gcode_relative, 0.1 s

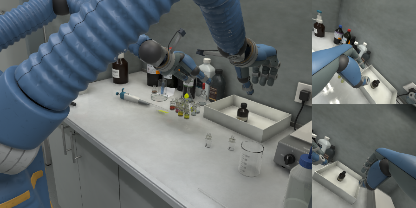R 886 -293 234, 43 5 -90, 89 10 44, 34, tips 26 45 198, 37 105 200, 7 105 200, -22 105 194. L 864 -79 207, 66 -49 -57, -56 -83 6, 25, tips 26 -39 198, 27 -110 200, 11 -70 119, -19 -65 106. Camera -70 -841 595, 60 69 -39, 76 -65 1

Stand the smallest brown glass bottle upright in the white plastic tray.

T1 G91 G1 X0.0 Y0.0 Z0.0 A0.0 B0.0 C0.0 S33.9
T2 G91 G1 X-0.3 Y0.4 Z0.2 A0.0 B0.0 C0.0 S25.1
